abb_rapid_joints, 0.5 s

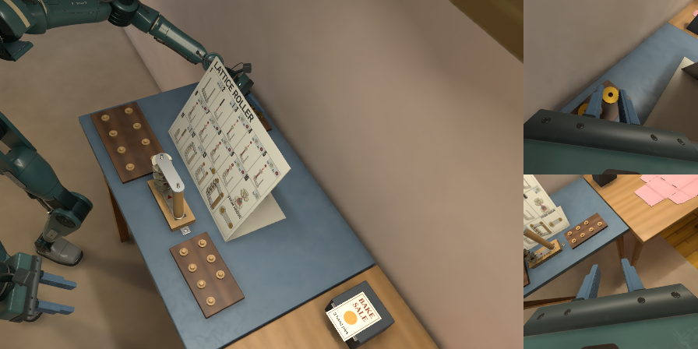R joints 117 67 -121 112 -96 37 19, 541 -256 217, 61 35 -71, 50 -87 0, 39. L joints 67 62 -92 55 -38 14 -54, 641 531 52, 82 -8 -56, -10 -100 0, 26. Torso joints 385. Base. Camera 904 -462 1131, -12 58 -81, 92 37 13
T_ROB_R: MoveAbsJ [116.8,67.2,-121.5,111.6,-96.2,36.5,18.6], vmax, fine, tool0;
T_ROB_R: g_MoveTo 38.8;
T_ROB_L: MoveAbsJ [66.8,61.5,-92.4,54.8,-38.2,14.5,-54.1], vmax, fine, tool0;
T_ROB_L: g_MoveTo 26.2;
Set_torso [385.1];
Set_base [0.0,0.0,0.0];

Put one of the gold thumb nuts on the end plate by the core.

T_ROB_R: MoveAbsJ [116.3,67.2,-121.7,111.6,-96.9,35.9,19.0], vmax, fine, tool0;
T_ROB_L: MoveAbsJ [89.6,78.8,-118.0,79.6,-54.7,10.3,-33.3], vmax, fine, tool0;
T_ROB_L: g_MoveTo 1.3;
Set_torso [389.5];
Set_base [0.0,-0.1,0.0];
